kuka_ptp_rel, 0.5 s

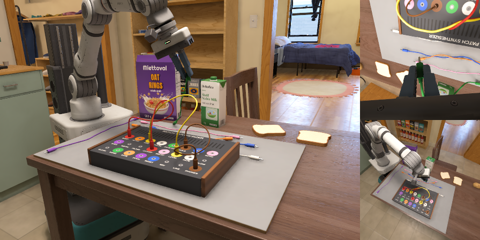R joints 1 34 62 21 72 -125, 739 61 268, 23 34 -91, -83 -42 -37, 10. Torso joints 341. Base. Camera 1381 -498 392, -74 61 -30, 64 77 -3

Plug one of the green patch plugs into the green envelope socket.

PTP_REL {A1 13.90, A2 10.00, A3 -7.32, A4 11.95, A5 12.36, A6 10.25}
GRIP(0.1)
